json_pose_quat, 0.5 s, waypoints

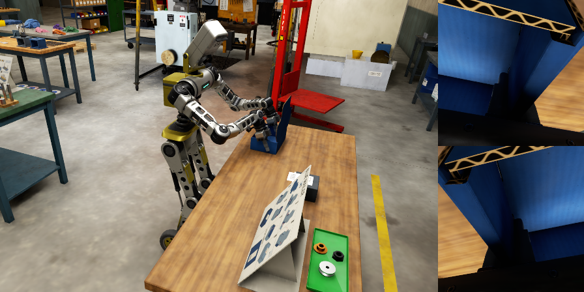R 511 -13 30, 43 -2 -90, 6 100 0, 9. L 525 217 31, 46 -3 -89, 6 100 0, 9. Base. Camera 766 -1634 887, -29 84 -47, 94 34 4
{"right": {"position": [0.511, -0.013, 0.030], "rotation": [0.223, 0.029, 0.974, -0.006], "gripper": 0.009}, "left": {"position": [0.525, 0.217, 0.031], "rotation": [0.235, 0.031, 0.971, -0.008], "gripper": 0.009}, "base": [0.000, 0.000, 0.000]}

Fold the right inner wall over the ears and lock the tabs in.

{"right": {"position": [0.513, -0.011, 0.007], "rotation": [0.232, 0.023, 0.972, -0.006], "gripper": 0.024}, "left": {"position": [0.525, 0.217, 0.027], "rotation": [0.231, 0.033, 0.972, -0.008], "gripper": 0.000}}
